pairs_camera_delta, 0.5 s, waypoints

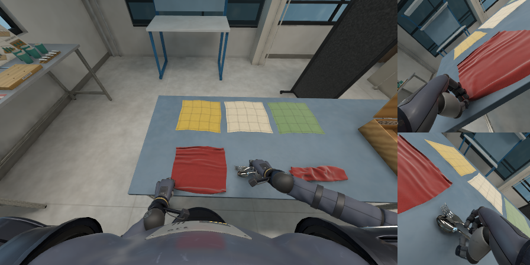R 282 212 698, 0 58 81, -11 -81 58, 11, tips 17 28 106, 18 65 107, 6 43 74, -10 40 65, -22 39 59. L -132 277 660, 0 40 92, -2 92 -40, 0, tips 15 -43 122, 21 -56 125, 4 -55 124, -13 -52 122, -28 -54 109. Base. Head 0 54. Camera 716, 0 -58 -81

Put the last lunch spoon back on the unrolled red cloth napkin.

R: position x=-1 y=+2 z=+10 grip=-3 thumb thumb_x=+0 thumb_y=+2 thumb_z=+0 index index_x=+0 index_y=-1 index_z=+0 middle middle_x=+0 middle_y=+0 middle_z=-2 ring ring_x=+0 ring_y=+0 ring_z=-1 little little_x=+1 little_y=+0 little_z=-1 | L: position x=+0 y=+0 z=+0 thumb thumb_x=+0 thumb_y=-6 thumb_z=-2 index index_x=+0 index_y=+6 index_z=-2 middle middle_x=+0 middle_y=+2 middle_z=-1 ring ring_x=+0 ring_y=+0 ring_z=+0 little little_x=+0 little_y=+0 little_z=+0 | base forward=+0 left=+0 turn_left=+0.0 | head pan=-0.1 tilt=+0.0
